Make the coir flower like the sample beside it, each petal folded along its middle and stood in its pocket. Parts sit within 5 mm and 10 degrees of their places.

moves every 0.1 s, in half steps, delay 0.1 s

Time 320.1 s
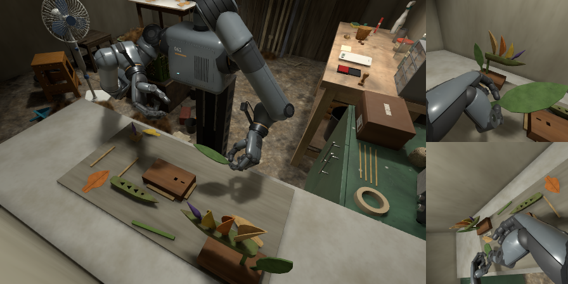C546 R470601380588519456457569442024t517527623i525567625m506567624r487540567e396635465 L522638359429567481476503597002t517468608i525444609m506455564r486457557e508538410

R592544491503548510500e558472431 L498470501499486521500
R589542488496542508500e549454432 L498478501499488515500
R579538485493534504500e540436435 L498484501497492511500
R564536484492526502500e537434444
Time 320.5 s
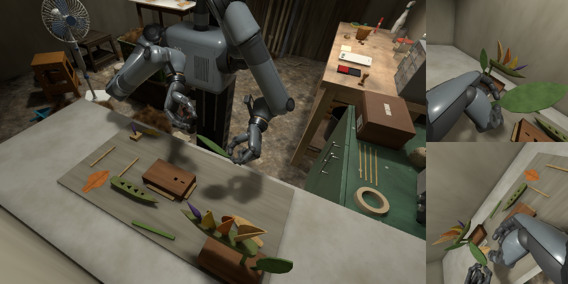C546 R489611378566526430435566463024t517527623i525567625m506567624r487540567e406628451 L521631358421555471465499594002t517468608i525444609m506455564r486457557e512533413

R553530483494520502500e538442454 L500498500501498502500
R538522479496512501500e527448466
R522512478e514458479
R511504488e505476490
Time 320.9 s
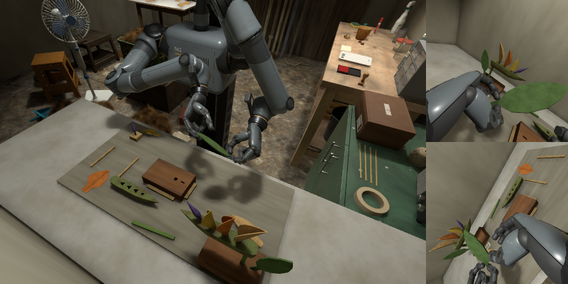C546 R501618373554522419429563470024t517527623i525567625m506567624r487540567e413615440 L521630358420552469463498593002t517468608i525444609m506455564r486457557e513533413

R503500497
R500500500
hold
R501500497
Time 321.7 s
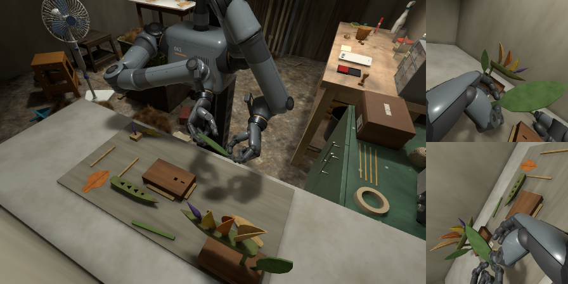C546 R504619368553521418428562469024t517527623i525567625m506567624r487540567e416608437 L521630359421552469463498593002t517469608i525444609m506455564r486457557e513533413

R522508465e527472487
R514506477e518482492
R507502489e507486496
Re504498499
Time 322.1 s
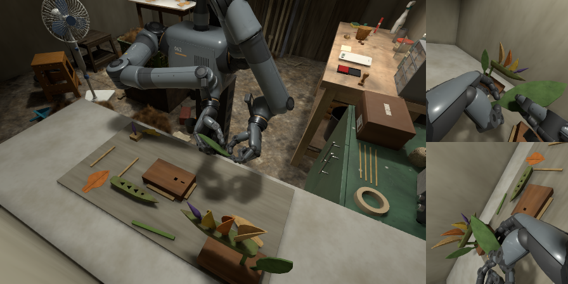C546 R510621361553520418428561468024t517527623i525567625m506567624r487540567e422602434 L521630358420552469463498593002t517468608i525444609m506455564r486457557e513533413

hold
hold
Rt500502500i500497500m500498500
Rt500504500i500495500m500495500
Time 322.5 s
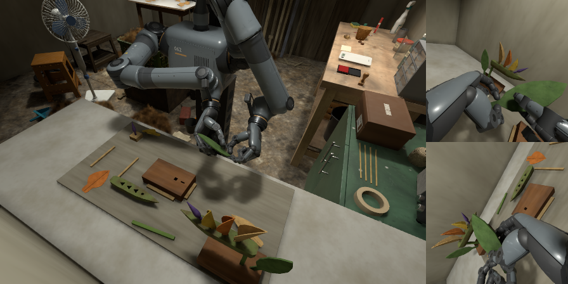C546 R510621360553520418428561468023t517527623i525567625m506567624r487540567e422601434 L521630358420552470463498593002t517468608i525444609m506455564r486457557e513533413

hold
Rt500504500i500495500m500495500
Rt500503500i500495500m500495500
Rt500503500i500495500m500495500
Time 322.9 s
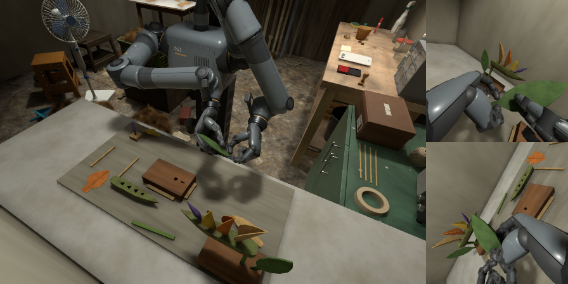C546 R510621360553520418428561468013t517532623i525561625m506561625r487540567e422602434 L521630358420552470463498593002t517468608i525444609m506455564r486457557e513533413

Rt500503500i499495500m500495500
Rt500504500i499495500m500495500
Rt500504500i499494500m500495500
Rt500504500m500495500
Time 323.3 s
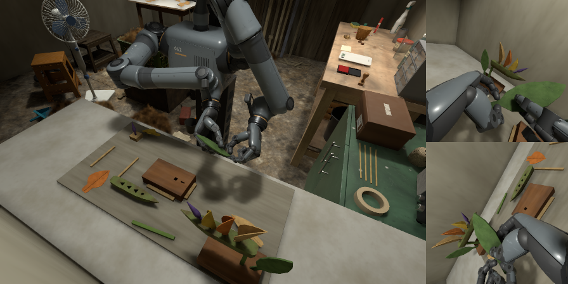C546 R510621360553520418428561468003t517535623i524555625m506555625r487540567e422602434 L521630358420552470463498593002t517469608i525444609m506455564r486457557e513533413

Rt500503499i500497499m500499499
Rt501511496i500494497m500496497r500501498
Rt502519493i499491496m500493496r500500497
Rt502520492i499490495m500492495r500500497
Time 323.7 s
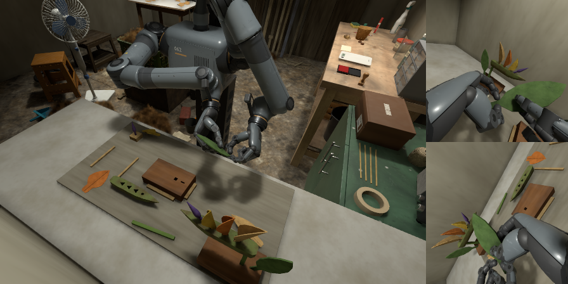C546 R510621360553520418428561468000t517537623i524553625m506553624r487540566e422602434 L521630358420552470463498593002t517469608i525444609m506455564r486457557e513533413

Ri499489496m500492496r500500497
Rr500500497
Ri499488495r500500497
Rr500500497
hold
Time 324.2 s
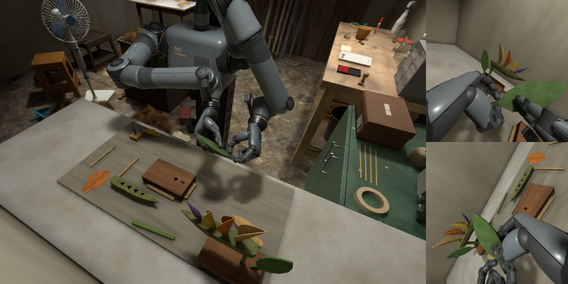C546 R510621360553520418428561468000t517538623i524553625m506552624r487540561e422602434 L521630358420552470463498593002t517469608i525444609m506455564r486457557e513533413

Rm500492496r500501497 Lt501496498i500503498
Lt500499499i500501499
Lt500501500i500499500
Rr500501499 Lt500502500i500498500
Lt500503500i500497500
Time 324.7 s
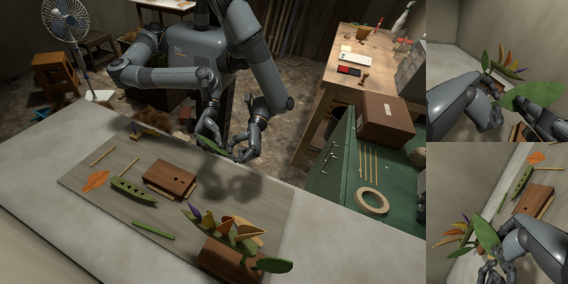C546 R510621360553520418428561468000t517538623i524553625m506552624r487541557e422602434 L521630358420552469463498593003t517469608i525444609m506455564r486457557e513533413

Lt500505500i501493500m500501503r500501503
Lt500507501i501490500m500501506r500501505
Lt500503500m500501507r500501505
Li500496500m500500506r500501505
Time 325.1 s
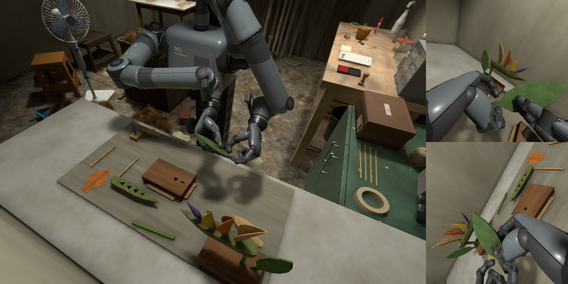C546 R510621360553520418428561468000t517538623i524553625m506552624r487542557e422602434 L521630358420552470463498593013t517475608i526435609m506456569r487458561e513533413

Lm500500504r500501504
Lm500500503r500501503
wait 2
L500498500
L503498501
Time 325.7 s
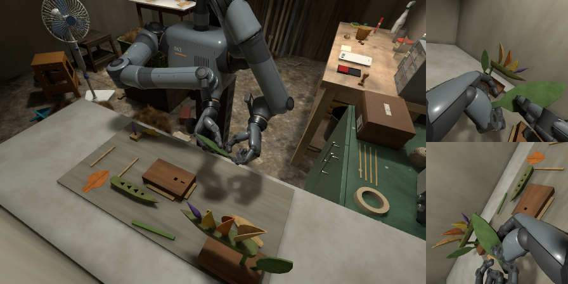C546 R510621360553520418428561468000t517538623i524553625m506552624r487542557e422602434 L521630358420552470463498593014t517475608i526433609m506456575r487460566e513533413

L510494505
L517488507
L524482509
L529480512
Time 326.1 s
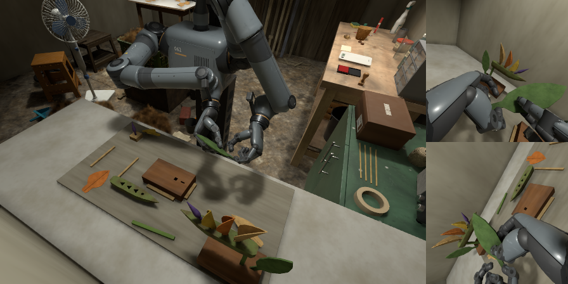C546 R510621360553520418428561468000t517538623i524553625m506552624r487542557e422602434 L523629359421552469463498593014t517475608i526433609m506456575r487460566e514532413

L526482510
L520488508
L510494505e510494505
L503498501
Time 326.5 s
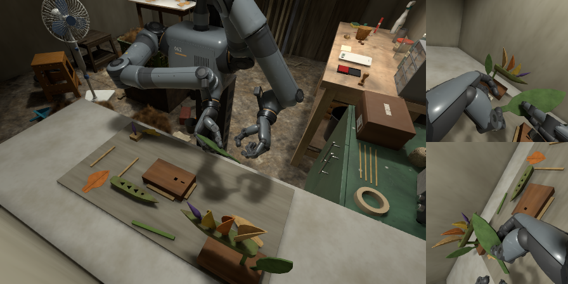C546 R510621360553520418428561468000t517538623i524553625m506552624r487542557e422602434 L528625361421552469463498593014t517475608i526433609m506456575r487460566e515531414

hold
hold
R492502496499494511500e489472499
R485506492500486519500e479450500
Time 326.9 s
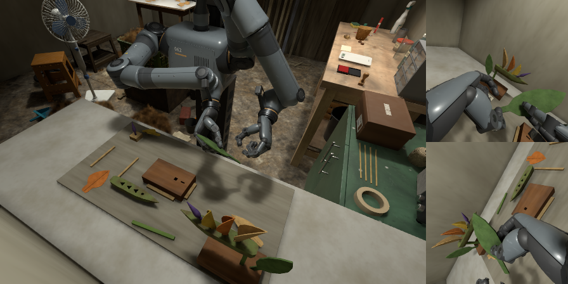C546 R510621360553520418428561468000t517538623i524553625m506552624r487542557e422602434 L529625362420552469463498593014t517475608i526433609m506456575r487460566e516530415

R477506488500478527500e470458505
R470508486501470535500
R465508484499466542500
R465510484497464543500
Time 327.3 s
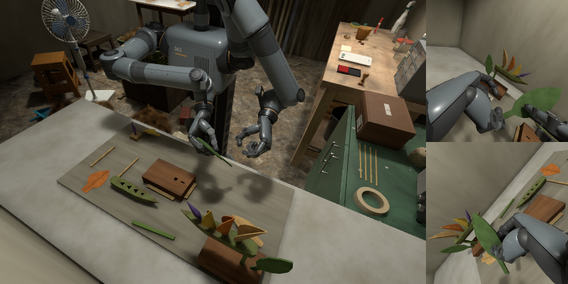C546 R505623358560532427423546456000t517538623i524553625m506552624r487542557e416593435 L529625361420552469463498593014t517475608i526433609m506456575r487460566e516530415

R467510483497464543500
R467512483497466543500
R467512483495466544500
R467512483493464544500
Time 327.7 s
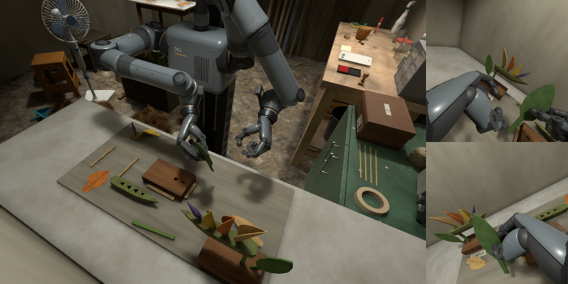C546 R498626355564551443426519435000t517538623i524553625m506552624r487542557e409586438 L529625361420552469463498593014t517475608i526433609m506456575r487460566e516530415

R470510485494468540500
R472508486495472535500
R477508488493476530500
R480510492493480525500
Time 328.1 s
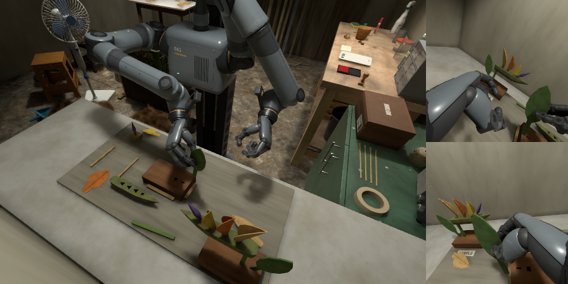C546 R491629352558568455442496419000t517538623i524553625m506552624r487542557e406580441 L529625361420552469463498593014t517475608i526433609m506456575r487460566e516530415

R487514498497488516500
R490520501
R494514502t503519492r500501500
R498504501500500500500
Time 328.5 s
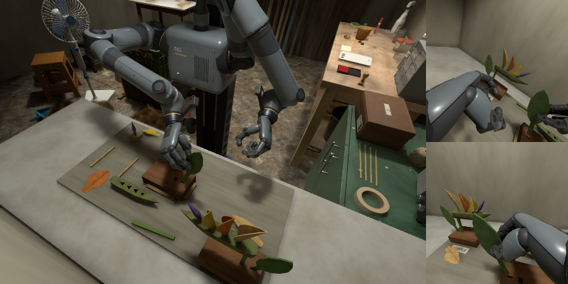C546 R488632351553574458451486414000t517538623i524553625m506552624r487542557e404579442 L529625362420552469463498593014t517475608i526433609m506456575r487460566e516530415

R501500502
hold
hold
R498504501500498500500
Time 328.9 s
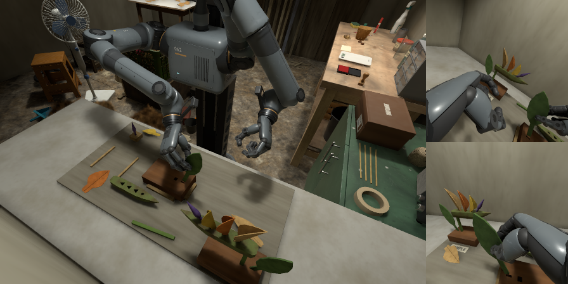C546 R488633351553574458451486414000t517538623i524553625m506552624r486543557e404579442 L529625361420552469463498593014t517475608i526433609m506456575r487460566e516530415

R498508501
R496510501502498499500
R496510501
R496510501
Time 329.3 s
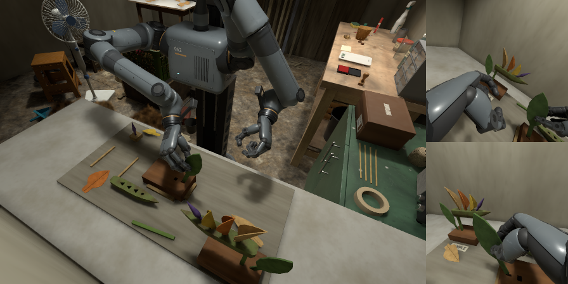C546 R487635351554574459452487413000t517538623i524553625m506552624r486543557e404580442 L529625361420552469463498593014t517475608i526433609m506456575r487460566e516530415

R497510503
R497510503
R497510503
R497510503
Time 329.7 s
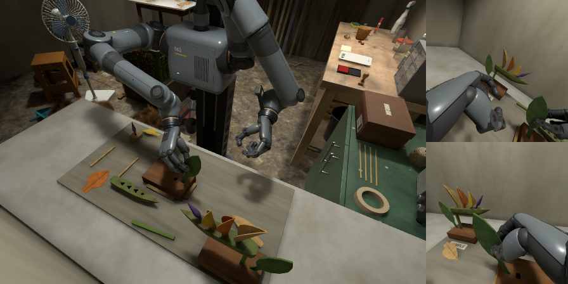C546 R486637352554574460452487413000t517538623i524553625m506552624r486543557e403581442 L529625361420552469463498593014t517475608i526433609m506456575r487460566e516530415

R496510501
R496508501
R497508503
R497510503
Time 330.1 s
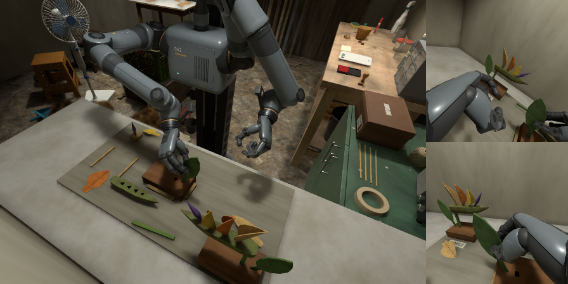C546 R486639352554574460452487413000t517538623i524553625m506552624r486543557e402582442 L529625361420552469463498593014t517475608i526433609m506456575r487460566e516530415

R496510501i499488495m500493497
R498510501
R499510503
R499506503
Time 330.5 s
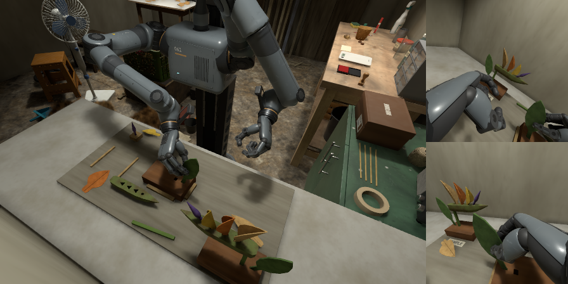C546 R485641352554574460452487413000t517538623i524553625m506552624r486543557e402583442 L529625361420552469463498593014t517475608i526433609m506456575r487460566e516530415

hold
hold
Rt502514495i499491496m500494497
Rt501505499i500497499m500498499
Rt500499500i500501500m500501500
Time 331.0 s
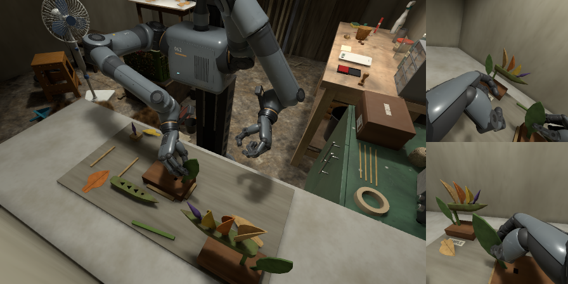C546 R485642352554574460452487413000t517538623i524553625m506552624r486543557e402584442 L529625362420552469463498593014t517475608i526433609m506456575r487460566e516530415

R498502501t500499500i500501500
Rt500499500i500502500m500502500
Rt500498500i500502500m500503500
Rt499494500i501507500m500508500r500499501
Rt499492500i501509500m500510500r500499505
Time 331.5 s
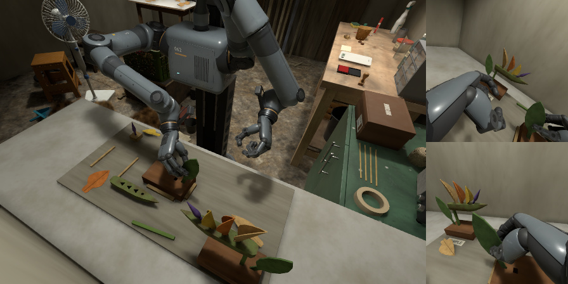C546 R485642353554574460452487413004t517535623i524556625m506555624r486543557e402584443 L529625362420552469463498593014t517475608i526433609m506456575r487460566e516530415

Rt500494500r500497507
Rt500498500r500498507
Rr500499505
hold
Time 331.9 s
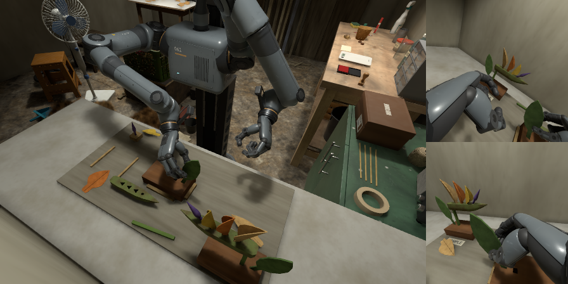C546 R485642353554574460452487413020t517528623i525565625m506565624r487540564e402584443 L529625362420552469463498593014t517475608i526433609m506456575r487460566e516530415

hold
hold
R499496503
R488484508
R473470513502500499500
